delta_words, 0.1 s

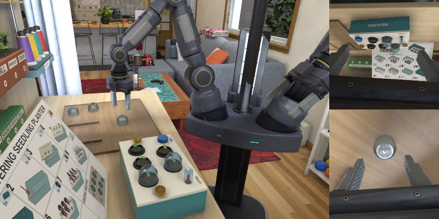R -181 405 937, 0 100 0, 85 0 -53, 64. L 319 241 586, -68 73 -5, 8 0 -100, 110. Base. Camera 1364, 1 41 91, 100 -2 0

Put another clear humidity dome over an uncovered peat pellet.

R right 1 near 1 L right 0 B500500500
